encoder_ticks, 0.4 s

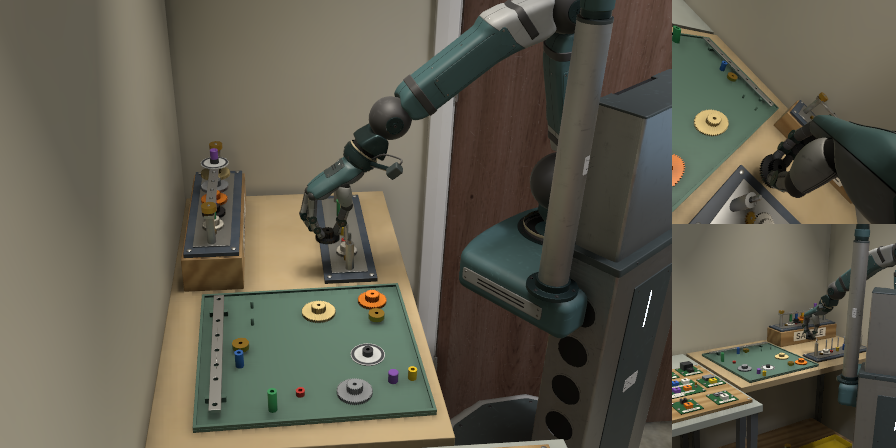R joints -58 0 128 15 0, 287 393 899, 0 1 -100, 53 85 1, 15, tips 15 31 124, 24 61 125, 6 62 125. Torso joints 470. Base. Camera -689 1231 1641, 65 -57 -49, -66 -75 0
1387,2044,3504,2220,2052,15,15,31,124,24,61,125,6,62,125,470,0,0,2048

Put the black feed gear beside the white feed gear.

1506,1959,3559,2254,2050,1,16,41,121,23,56,124,6,58,124,470,0,0,2048
